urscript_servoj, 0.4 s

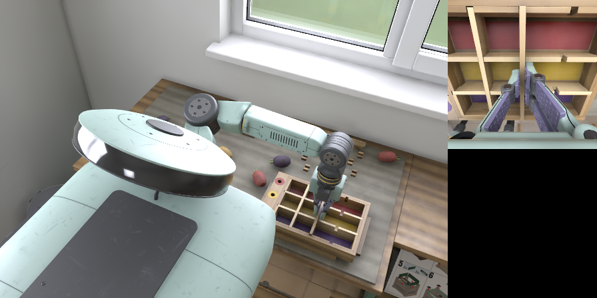R joints -31 109 78 122 68 90 -93, 550 -217 52, 0 0 -100, 1 -100 0, 6. Torso joints 562. Base. Camera -219 -288 1014, 64 31 -70, 44 -90 0
servoj([-0.5421, 1.9047, 1.3592, 2.1216, 1.1792, 1.5671, -1.6222])
rq_move(242)
set_torso([0.562])
set_base([0.000, 0.000, 0.0000])

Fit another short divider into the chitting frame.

servoj([-0.5439, 1.8978, 1.3727, 2.1287, 1.1917, 1.5575, -1.6235])
rq_move(255)
set_base([0.000, 0.000, -0.0001])
